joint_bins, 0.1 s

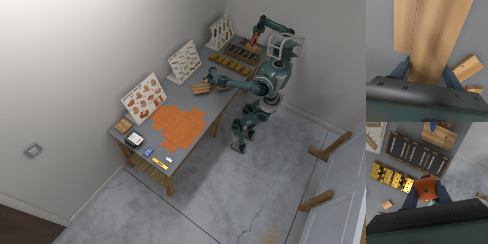R joints 138 75 -114 103 -86 108 -104, 403 -445 343, 13 -17 -98, -79 -62 1, 42. L joints 93 30 -116 80 -83 66 -83, 530 179 52, 1 0 -100, 76 -65 0, 76. Torso joints 417. Base. Camera -141 1584 1614, 33 -46 -82, -80 -59 1

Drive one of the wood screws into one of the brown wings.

125 120 132 134 135 125 139 74 128 128 128 128 128 128 128 153 128 128 128 128
